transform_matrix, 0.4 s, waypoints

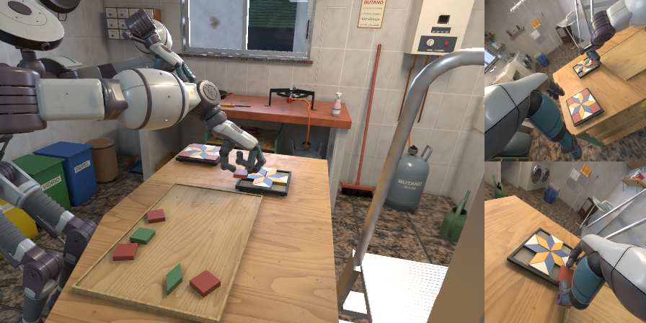R 879 -11 54, 2 0 -100, 100 -2 2, 20, tips 24 30 134, 25 85 136, 9 55 79. L 550 221 244, 0 0 -100, -100 0 0, 119, tips 22 14 152, 30 -130 154, 6 -130 154. Camera 1056 -839 445, -19 90 -38, 97 22 4
right matrix: 0.023 1.000 0.017 0.879 1.000 -0.023 -0.003 -0.011 -0.003 0.017 -1.000 0.054; gripper: 0.020; thumb: 0.024 0.030 0.134; index: 0.025 0.085 0.136; middle: 0.009 0.055 0.079
left matrix: 0.000 -1.000 -0.001 0.550 -1.000 0.000 0.002 0.221 -0.002 0.001 -1.000 0.244; gripper: 0.119; thumb: 0.022 0.014 0.152; index: 0.030 -0.130 0.154; middle: 0.006 -0.130 0.154

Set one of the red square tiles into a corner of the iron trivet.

right matrix: 0.064 0.998 0.030 0.892 0.998 -0.064 -0.004 0.001 -0.003 0.030 -1.000 0.036; gripper: 0.005; thumb: 0.024 0.038 0.131; index: 0.027 0.076 0.132
left matrix: 0.000 -1.000 -0.001 0.550 -1.000 0.000 0.001 0.220 -0.001 0.001 -1.000 0.244
